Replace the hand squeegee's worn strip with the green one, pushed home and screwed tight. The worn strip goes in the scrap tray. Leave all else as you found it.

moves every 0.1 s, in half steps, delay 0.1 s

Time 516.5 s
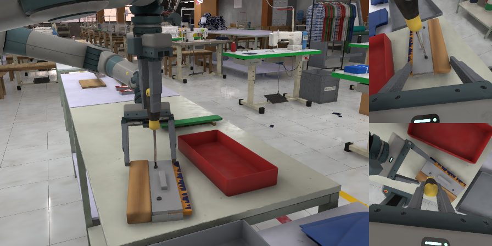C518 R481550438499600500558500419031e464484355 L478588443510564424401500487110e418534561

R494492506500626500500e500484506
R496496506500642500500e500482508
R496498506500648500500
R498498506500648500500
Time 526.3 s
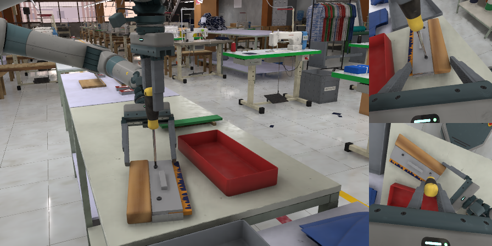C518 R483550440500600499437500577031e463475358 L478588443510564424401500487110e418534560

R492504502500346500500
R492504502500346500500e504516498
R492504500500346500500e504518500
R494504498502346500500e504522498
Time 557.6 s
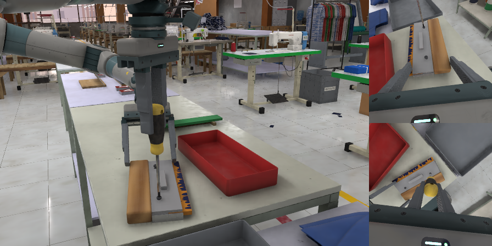C518 R486551402500600500459500409031e446486327 L478588443510564424401500487110e418534560

R500504494500346500500
R498504496500376498500
R498504498500420498500
hold
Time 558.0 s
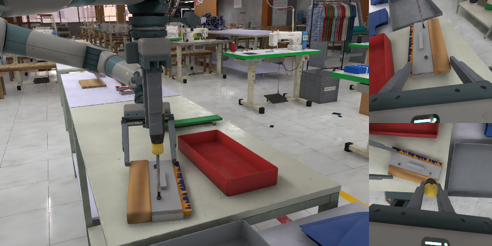C518 R486551401500600500534500406031e446487326 L478588443510564424401500487110e418534560

R498504500500486500500
hold
hold
hold
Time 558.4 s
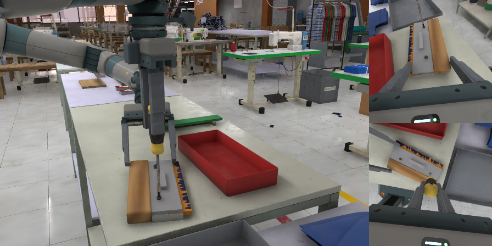C518 R486551401500600500543500410031e446487326 L478588443510564424401500487110e418534560

R498494502500508500500
R498486502500524500500
R496484504500562500500
R496486506500602498500e504488508
R494492506498630498500e504490506
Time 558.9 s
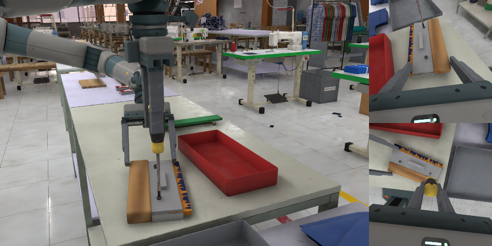C518 R486550401499600500531500405031e446487326 L478588443510564424401500487110e418534561

R496496506500642500500e504488508
R498498506500646500500
R500498506500648500500
R500496506500650500500e504492506
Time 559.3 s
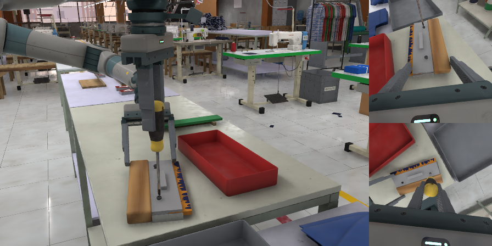C518 R486549402500600500458500409031e446485327 L478588443510564424401500487110e418534561

R500496506500650500500
R502496504500650498500
R502498504500650498500e502492504
R502498502500648498500
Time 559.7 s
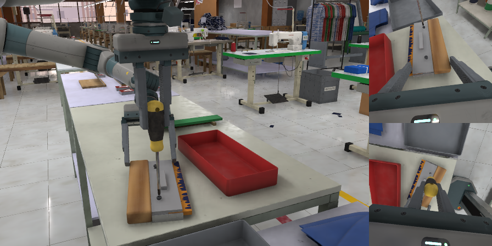C518 R486549402500600500404500471031e446484327 L478588443510564424401500487110e418534561

R502498502500648500500e502488506
R502498500500648500500
R502496498500650500500
R502496496500650500500e500488504
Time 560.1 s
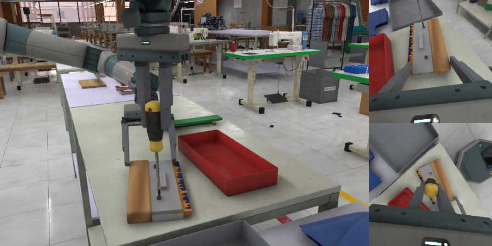C518 R487549402500600500414500552031e446482328 L478588443510564424401500487110e418534561

R500496496500650498500
R500496496500650498500
R498498496500650500500
R498498496500650500500e500494502
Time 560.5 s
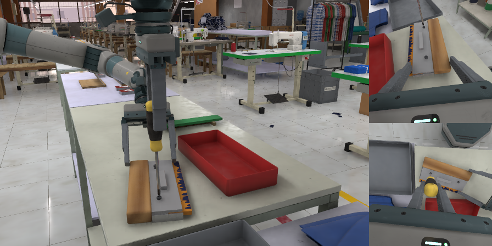C518 R488549402500600500472500596031e445481327 L478588443510564424401500487110e418534561

R498498496500648500500
R496496496498648500500
R494496496498648500500e500488504
R494498498500644500500
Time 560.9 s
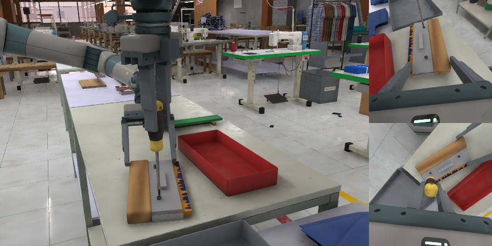C518 R488549401500600500561500579031e445480327 L478588443510564424401500487110e418534561

R494506498500608500500
R494514500500558500500
R498514502500484500500
R500508504500420500500e506504506
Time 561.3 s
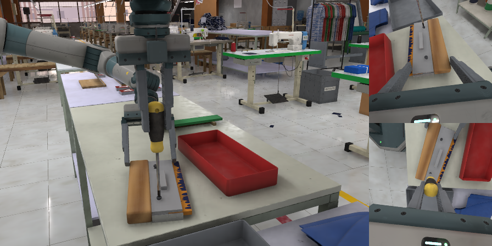C518 R487550400500600500596500527031e444479327 L478588443510564424401500487110e418534561

R500506504500376500500e508506508
R500504504500356500500
R500504504500348500500
R498504506500346500500e508508506
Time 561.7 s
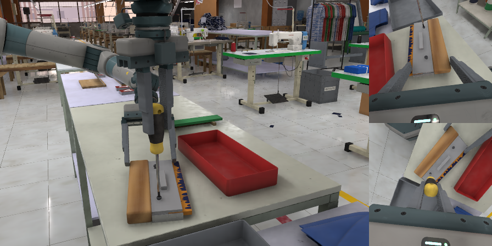C518 R488551401500600500569500572031e445480327 L478588443510564424401500487110e418534560

R498504506500346500500
R496504506500346500500
R494504504500346500500e506506506
R494504504500346500500
